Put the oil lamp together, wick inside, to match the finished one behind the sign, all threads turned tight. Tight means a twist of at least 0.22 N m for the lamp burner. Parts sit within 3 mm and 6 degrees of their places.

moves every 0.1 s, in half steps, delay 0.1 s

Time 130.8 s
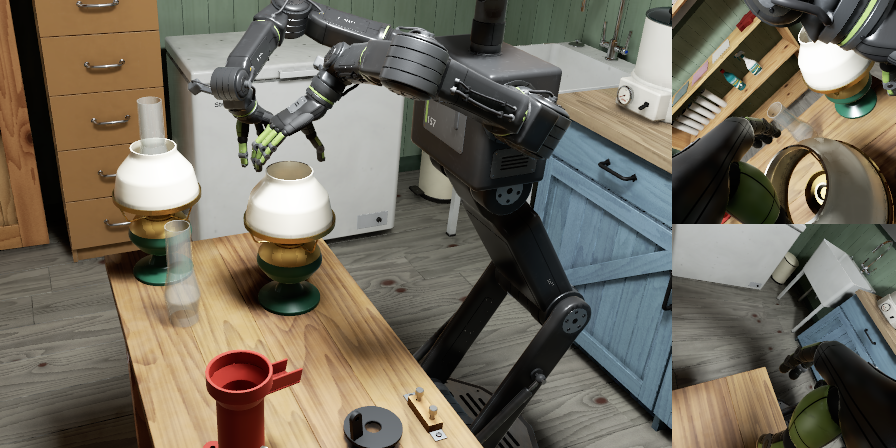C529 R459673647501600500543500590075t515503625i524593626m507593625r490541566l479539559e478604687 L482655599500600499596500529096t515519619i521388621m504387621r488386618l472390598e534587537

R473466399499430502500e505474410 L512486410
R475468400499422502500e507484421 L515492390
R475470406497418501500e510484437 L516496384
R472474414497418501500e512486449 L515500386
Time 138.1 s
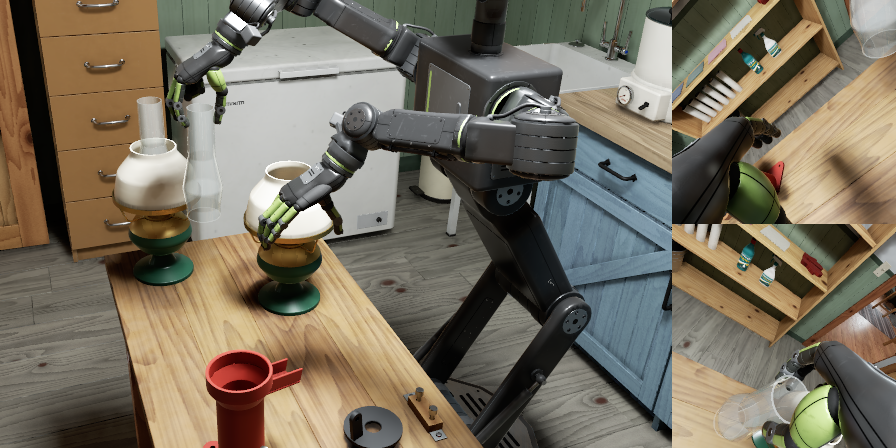C529 R442624582500600500403499474043t515517624i523574625m506575625r490543556l478542551e486584664 L490662536500600500596500530096t515519619i521388621m504387621r488386618l472390598e576602498

R579404535500484500500
R595426542500484500500
R606450548501484498500e526466555
R608480549501488498500
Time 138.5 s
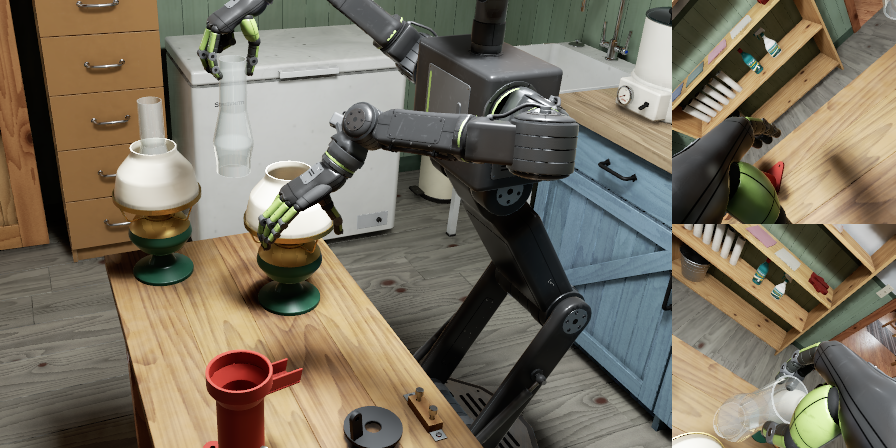C529 R458605588499600499407499462043t515517624i523574625m506575625r490543556l478542551e491575673 L490662536500600500596500530096t515519619i521388621m504387621r488386618l472390598e576602498

R602502547500490500500
R579514535500492500500
R549514523501496498500
R522508511
